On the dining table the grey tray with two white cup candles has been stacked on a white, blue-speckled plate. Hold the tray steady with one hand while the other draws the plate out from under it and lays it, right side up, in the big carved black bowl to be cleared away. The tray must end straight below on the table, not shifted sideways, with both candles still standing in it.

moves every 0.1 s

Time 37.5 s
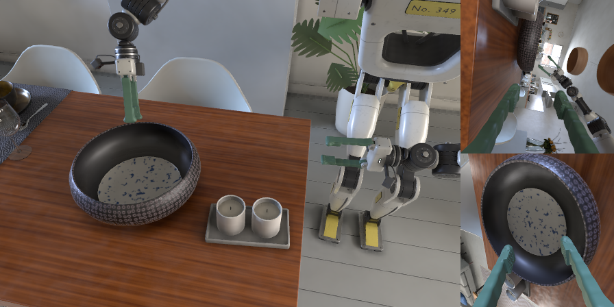C543 R425662457506585447491553584080e484556530 L566675439401499510500400495060e705640407

hold
hold
hold
hold
hold
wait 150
done
